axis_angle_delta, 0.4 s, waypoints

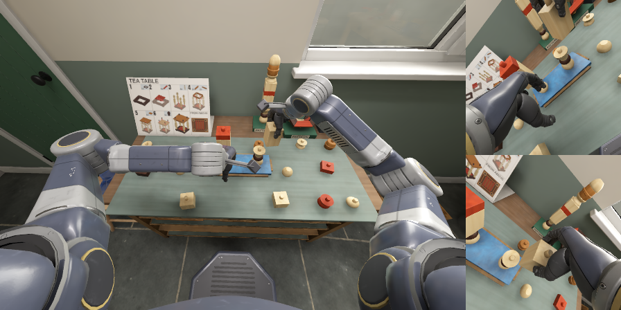R 559 -142 232, 1 -1 -100, 99 12 1, 46, tips 15 15 124, 24 76 126, 6 77 125, -10 42 57, -22 41 52. L 420 27 163, 1 0 -100, -98 18 -1, 67, tips 15 -6 124, 24 -88 125, 6 -88 125, -10 -41 66, -21 -40 59. Base. Camera 110 2 635, 62 2 -78, 3 -100 0

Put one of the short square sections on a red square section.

right position: -1.5 4.4 -0.9; rotation: 0.03 0.08 -1.00 6.5; gripper: 3.2; thumb: 0.2 2.6 -0.6; index: -0.1 -1.4 -0.2; middle: 0.0 -1.4 -0.4; ring: 0.0 0.0 0.0; little: 0.1 -0.1 0.0
left position: -4.2 8.8 -3.3; rotation: 0.02 0.03 1.00 11.2; gripper: 6.7; index: 0.0 0.0 0.0; middle: 0.0 0.1 0.0; ring: 0.0 0.0 0.0; little: 0.0 0.0 0.0
base: 0.0 0.0 0.0
